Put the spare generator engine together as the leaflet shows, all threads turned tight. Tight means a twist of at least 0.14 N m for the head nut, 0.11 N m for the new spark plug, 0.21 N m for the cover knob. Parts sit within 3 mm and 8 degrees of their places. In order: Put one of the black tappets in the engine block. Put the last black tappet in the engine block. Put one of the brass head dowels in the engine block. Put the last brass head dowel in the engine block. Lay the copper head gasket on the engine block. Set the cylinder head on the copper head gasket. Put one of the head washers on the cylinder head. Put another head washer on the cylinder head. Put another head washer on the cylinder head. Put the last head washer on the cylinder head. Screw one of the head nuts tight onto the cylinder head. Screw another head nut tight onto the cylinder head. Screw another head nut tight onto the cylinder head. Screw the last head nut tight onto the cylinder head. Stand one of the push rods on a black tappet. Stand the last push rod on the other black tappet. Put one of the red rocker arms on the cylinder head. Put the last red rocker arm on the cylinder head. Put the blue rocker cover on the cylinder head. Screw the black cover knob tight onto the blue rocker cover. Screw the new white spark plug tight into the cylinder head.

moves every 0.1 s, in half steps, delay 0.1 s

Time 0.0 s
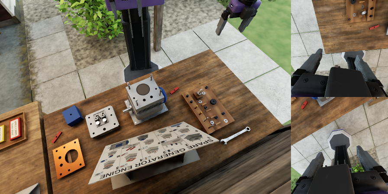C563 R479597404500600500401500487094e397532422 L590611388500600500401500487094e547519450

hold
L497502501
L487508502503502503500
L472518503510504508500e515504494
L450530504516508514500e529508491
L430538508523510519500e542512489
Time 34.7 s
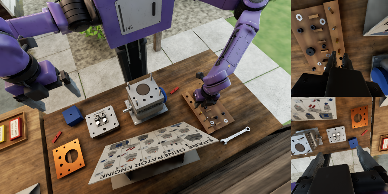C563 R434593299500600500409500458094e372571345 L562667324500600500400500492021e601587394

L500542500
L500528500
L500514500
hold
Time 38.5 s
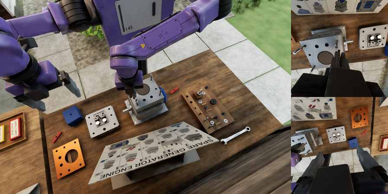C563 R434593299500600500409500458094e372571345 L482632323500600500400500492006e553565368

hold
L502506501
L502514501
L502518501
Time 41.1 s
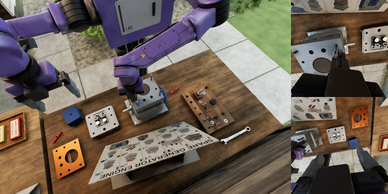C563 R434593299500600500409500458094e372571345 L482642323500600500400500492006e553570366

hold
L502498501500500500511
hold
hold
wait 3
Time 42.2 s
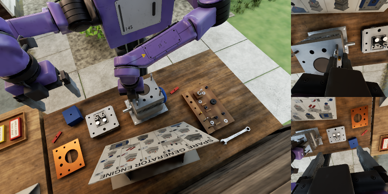C563 R434593299500600500409500458094e372571345 L483642323500600500400500492017e553570366

L500460500e501486503
L502436501e502474505
L504422501e503462510
L522426499e517462512
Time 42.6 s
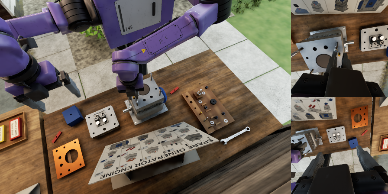C563 R434593299500600500409500458094e372571345 L483635323500600500400500492017e553568367

L546440497e535466516
L580458494e561482519
L609474491e582490526
L628488489e593500532
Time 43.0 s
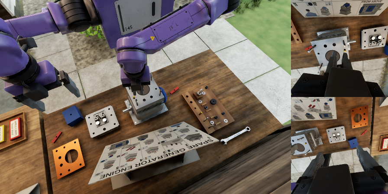C563 R433593299500600500409500458094e372571345 L491625322500600499400500492017e558562369

L635500489500500500503e593506536
L635514489e589516537
L632526490501500498500e584524539
L630538490e574532536
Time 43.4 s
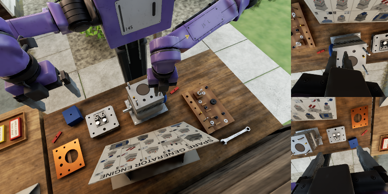C563 R434593299500600500409500458094e372571345 L513625320499600499400499492020e575563375

L626548490e569536539
L624556490e565542539
L620564490e555544536
L615574491e548546533
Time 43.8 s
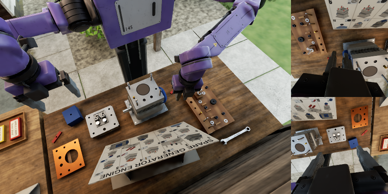C563 R434593299500600500409500458094e372571345 L535633318500600500400500492020e587568382

L610580489e540548531
L605586489e533554526
L598592491e530558525
L587598494
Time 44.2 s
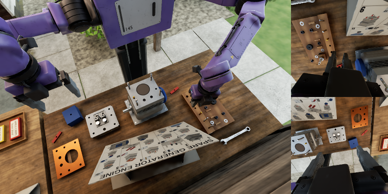C563 R434593299500600500409500458094e372572345 L553647316500600500400500492020e595577387

L572598495
L550586496
L530566498
L513538498
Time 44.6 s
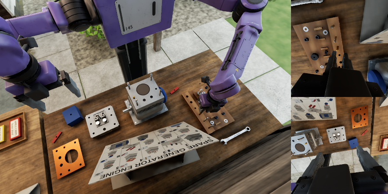C563 R434593299500600500409500458094e372571345 L565663315500600500400500492020e597586390

hold
L500504500
hold
hold
L500518500e498516499
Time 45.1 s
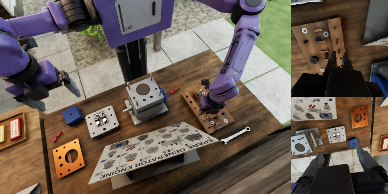C563 R434593299500600500409500458094e372571345 L566666315500600500400500492020e597588390

L500534500e496524499
L500546500e493528496
L500542500e493522496
L498528499
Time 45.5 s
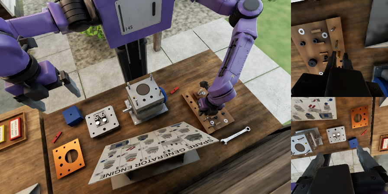C563 R434593299500600500409500458094e372571345 L566671315500600500400500492020e596591389

L500514500
hold
hold
hold
L500500500500500500480
